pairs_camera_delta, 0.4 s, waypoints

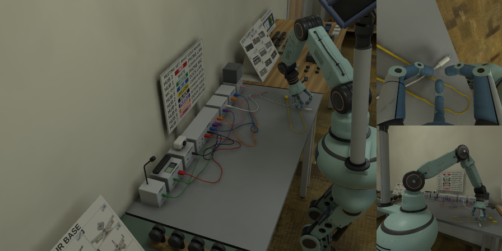R 637 -112 2142, 46 81 36, 9 36 -93, 25, tips 0 -20 133, 18 10 133, -17 10 133. Base. Camera 1977, -9 -83 -55

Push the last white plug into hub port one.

position x=+1 y=+3 z=+1 rotation rx=-0.4 ry=+0.0 rz=-0.6 index index_x=+1 index_y=+1 index_z=+0 middle middle_x=+0 middle_y=+0 middle_z=+0 | base forward=+0 left=+0 turn_left=+0.0
